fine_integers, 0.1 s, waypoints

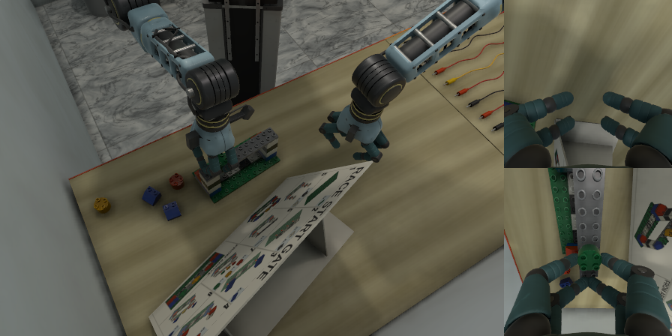R 415 -35 108, 12 -7 -99, 78 63 4, 24, tips 18 -18 129, 19 22 131, -19 5 126, -19 -5 126. L 348 259 82, 0 0 -100, 53 85 0, 33, tips 19 25 109, 19 -24 109, -19 -25 109, -19 24 109. Base. Camera 795 61 792, -48 -2 -88, -4 100 0
41547,-3531,10766,12958,27104,-245,2433,1846,-1810,12932,1857,2243,13050,-1857,528,12597,-1857,-498,12615,34755,25926,8153,-8677,-30168,-40,3277,1853,2455,10928,1857,-2442,10876,-1857,-2458,10887,-1857,2447,10917,0,0,0

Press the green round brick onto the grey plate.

41597,-3531,10785,12964,27194,-489,3154,1843,-2264,12970,1857,2670,13066,-1857,986,12635,-1857,-991,12649,34867,26032,8110,-8673,-30160,-26,3267,1853,2542,10875,1857,-2470,10889,-1857,-2538,10904,-1857,2512,10886,-4,7,1
